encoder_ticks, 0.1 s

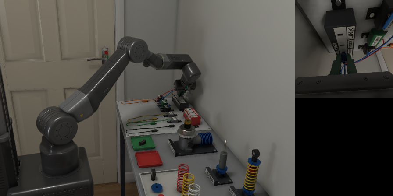R joints -23 63 37 39 63 -73, 743 369 899, 8 65 -76, -99 12 0, 13. Torso joints 401. Base. Camera 67 -1015 1503, 30 87 -39, 95 -32 2
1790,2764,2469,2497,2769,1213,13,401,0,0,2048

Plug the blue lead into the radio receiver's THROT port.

1790,2774,2469,2499,2763,1206,0,401,0,0,2048
